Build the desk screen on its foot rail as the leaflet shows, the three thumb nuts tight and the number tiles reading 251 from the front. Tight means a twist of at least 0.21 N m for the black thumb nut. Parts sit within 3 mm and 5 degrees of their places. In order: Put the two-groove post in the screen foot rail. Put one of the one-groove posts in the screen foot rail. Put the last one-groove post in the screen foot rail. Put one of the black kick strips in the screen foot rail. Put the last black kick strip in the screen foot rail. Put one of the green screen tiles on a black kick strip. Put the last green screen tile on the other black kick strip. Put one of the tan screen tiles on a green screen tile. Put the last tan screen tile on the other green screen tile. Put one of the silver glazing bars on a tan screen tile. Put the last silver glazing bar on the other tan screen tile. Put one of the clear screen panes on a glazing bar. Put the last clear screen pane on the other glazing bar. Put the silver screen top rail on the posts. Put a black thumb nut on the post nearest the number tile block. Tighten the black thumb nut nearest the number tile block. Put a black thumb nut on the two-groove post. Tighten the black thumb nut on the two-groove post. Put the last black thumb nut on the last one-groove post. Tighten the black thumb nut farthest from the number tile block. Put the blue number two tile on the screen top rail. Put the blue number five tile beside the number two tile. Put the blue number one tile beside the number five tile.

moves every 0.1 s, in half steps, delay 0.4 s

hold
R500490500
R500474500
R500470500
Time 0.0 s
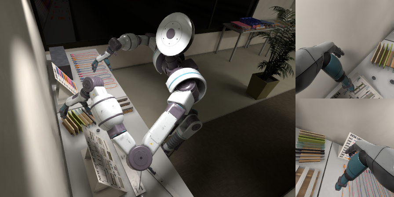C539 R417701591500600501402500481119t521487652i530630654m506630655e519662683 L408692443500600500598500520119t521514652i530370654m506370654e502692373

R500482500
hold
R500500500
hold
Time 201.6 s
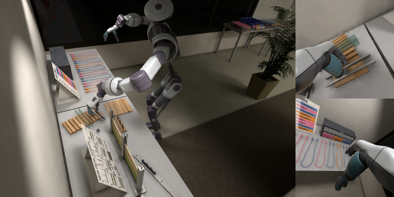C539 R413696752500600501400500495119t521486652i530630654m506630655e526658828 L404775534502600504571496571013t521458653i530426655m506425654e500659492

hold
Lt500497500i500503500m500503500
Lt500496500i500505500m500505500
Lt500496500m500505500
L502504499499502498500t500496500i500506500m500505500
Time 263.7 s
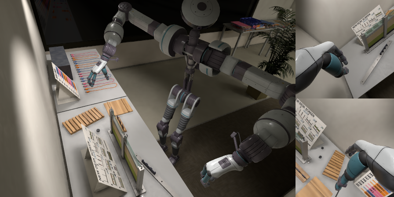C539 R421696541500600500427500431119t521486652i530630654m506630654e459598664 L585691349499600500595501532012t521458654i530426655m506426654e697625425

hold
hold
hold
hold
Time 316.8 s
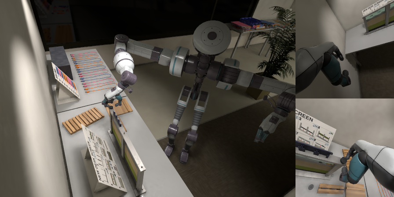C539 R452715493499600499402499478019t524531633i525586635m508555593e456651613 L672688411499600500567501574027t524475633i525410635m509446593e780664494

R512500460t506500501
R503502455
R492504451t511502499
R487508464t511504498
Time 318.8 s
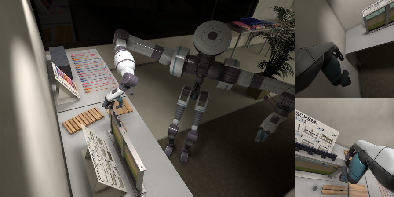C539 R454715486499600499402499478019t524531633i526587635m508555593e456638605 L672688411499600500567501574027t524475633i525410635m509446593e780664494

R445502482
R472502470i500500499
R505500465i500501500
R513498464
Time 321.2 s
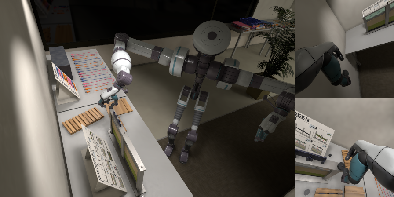C539 R447715489500600500402500478019t517530634i525585635m508555593e457638607 L672688411499600500567501574027t524475633i525410635m509446593e780664493

R554502514t499501500
R528496530t497500500
R497496534
R486500534t498499500
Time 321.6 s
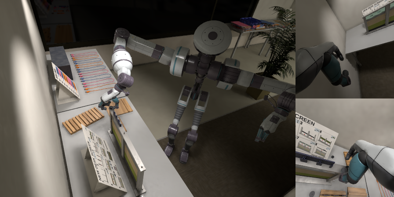C539 R449716482499600500402499478018t527531633i525585635m508555593e457630598 L672688411499600500567501574027t524475633i525410635m509446593e780664494

R489504541
R498502548
R489502535
R456502510i499497499
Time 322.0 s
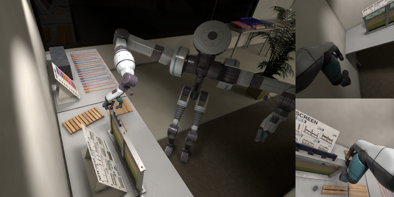C539 R454715486499600499403499478019t525532633i526587636m508555593e457636604 L672688411499600500567501574027t524475633i525410635m509446593e780664494

R445502484i500499500
R474502470
R505500465
R512498462t504501500
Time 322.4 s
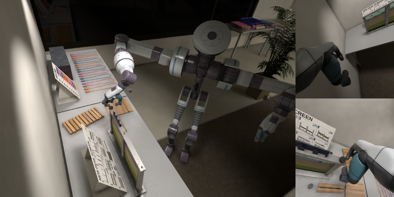C539 R451715494499600499402499478019t524531633i525585635m508555593e457649613 L672688412499600500567501574027t524475633i525410635m509446593e780664494

R504498459t508502499
R498500453t510503499
R511502459t512504498e501462456
R542502476t514506496
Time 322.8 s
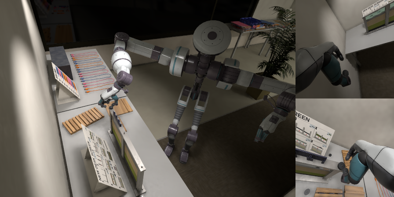C539 R447716489499600500402500478020t517530634i525585635m508555593e457638606 L672688411499600500567501574027t524475633i525410635m509446593e780664494

R546508502t509505497
R524500527t499500500
R496496538
R488498540t496498501
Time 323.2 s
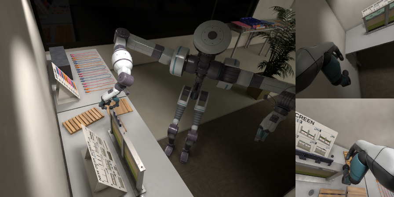C539 R450715483499600499403499478019t524531634i525585635m508555593e457630598 L673688411499600500567501574027t524475633i525410635m509446593e780664494

R491502541
R497504551
R483504548
R454502519i499496499
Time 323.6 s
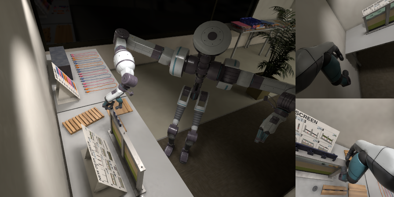C539 R454715486499600499403499477018t525532633i527586636m508555593e457635604 L672688411499600500567501574027t524475633i525410635m509446593e780664494

R445502488
R475502467
R508500462i500501500
R515498463
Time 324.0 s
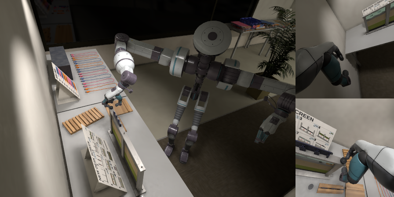C539 R451715494499600499402499478019t524531633i525585635m508555593e457648613 L671688411499600500567501574027t524475633i525410635m509446593e780664494

R507498460t509502500
R498498453t511502499
R504500464t513503499
R516502496t518504498e499512507
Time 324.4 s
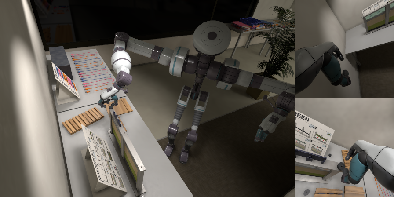C539 R447716489499600501402500478019t516530634i525585635m508555593e457637607 L672688411499600500567501574027t524475633i525410635m509446593e780664493

R521504513t522505497
R512506512t519505497
Rt509502498
Rt498499501
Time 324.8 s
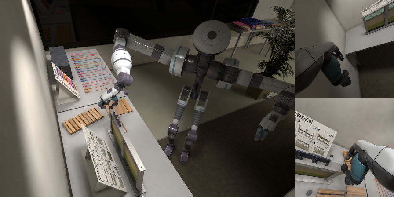C539 R448715486499600500403500477021t507529634i525586635m508555593e457634604 L672688412499600499567501574027t524475633i525410635m509446593e780664494

Rt493497502
hold
hold
hold
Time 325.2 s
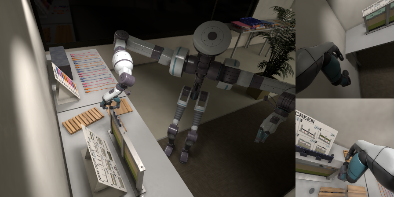C539 R450716487499600500402499478016t532534631i525586635m508555593e457636605 L672688411499600500567501574027t524475633i525410635m509446593e780664494

hold
R501502502
hold
hold
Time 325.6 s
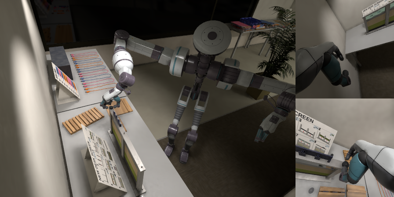C539 R450716487499600500402499478019t525531633i525586635m508555593e457636605 L672688411499600500567501574027t524475633i525410635m509446593e780664494

hold
Rt499502500i500498500
Rt499505500i500495500
hold
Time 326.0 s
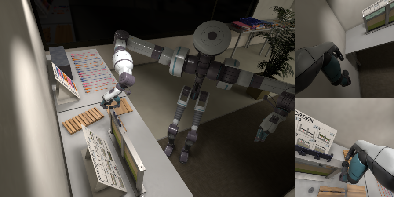C539 R450716488499600500402499478019t525531633i525586635m508555593e457636605 L672688411499600500567501574027t524475633i525410635m509446593e780664494

Rt500503500i500495500
Rt500497500i500495500
Ri500495500
Ri500495500
Rt501507498i501494497m500500498
R502500499t502516494i503487493m500499496
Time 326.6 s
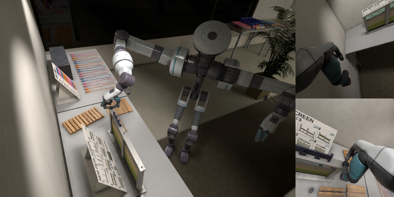C539 R450716488499600500402499478012t524535633i526580635m508555593e457636605 L672688411499600500567501574027t524475633i525410635m509446593e780664494

Rt503522491i504482489
Rm500500496
Rt502521491i503479488m500500496
Rm500500496
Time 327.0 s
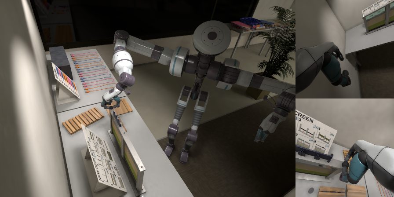C539 R450716488499600500402499478011t524534633i526576635m509555592e457636605 L672688411499600500567501574027t524475633i525410635m509446593e780664494

Rm500500496
Rm500500496
hold
R501500497500508500500m500500496
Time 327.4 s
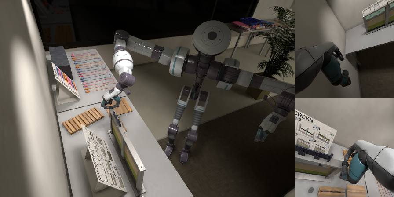C539 R450716488499600500402499478009t525536633i528577636m509554586e457637605 L672688411499600500567501574027t524475633i525410635m509446593e780664494

R501500497500524500500
R502500499500538500500
R502502499500542500500i503478487m500502499
R502502499502544499500
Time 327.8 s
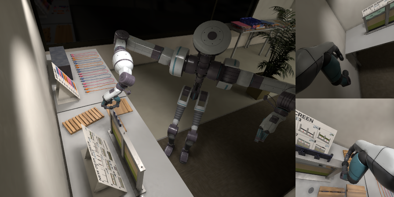C539 R450716488499600500402499479009t524536633i528577636m509554582e457636605 L672688411499600500567501574027t524475633i525410635m509446593e780664494

R502502504502544499500
R503502503502544499500
R504502505502544499500e504478446
R504502505502544499500t508521490i505478487
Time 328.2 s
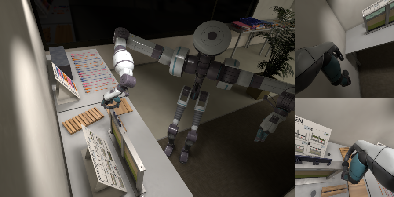C539 R450716487499600499400499499009t520536633i528577636m509555579e457629597 L672688411499600500567501574027t524475633i525410635m509446593e780664494

R504502505499544498500
R504502505500536500500
R504502505502522499500
hold
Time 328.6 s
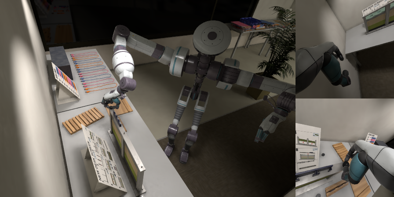C539 R450716487499600499405499531010t520536633i526577636m509556579e458621584 L672688411499600500567501574027t524475633i525410635m509446593e780664494

hold
hold
Rt505511496i502488495
Rt499500500i500499500
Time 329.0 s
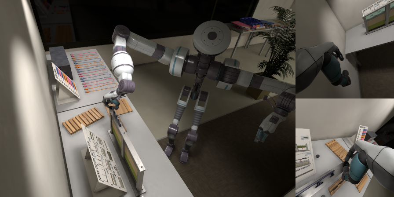C539 R450716487499600499412499548010t519536633i526577636m509556579e459619579 L672688411499600500567501574027t524475633i525410635m509446593e780664494

Rt500499500i500501500
hold
Rt500498500i500501500
Ri500501500
Rt500494501i499505500m500500501
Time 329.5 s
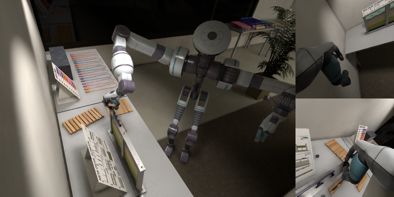C539 R450716487499600500412499548011t519536633i526578637m509556579e459619579 L672688411499600500567501574027t524475633i525410635m509446593e780664494

Rt502492501i498510499m500499506
Rt504493500i499510498m500500507
Rt504498500i500505499m500500507
Rt503501499m500500507
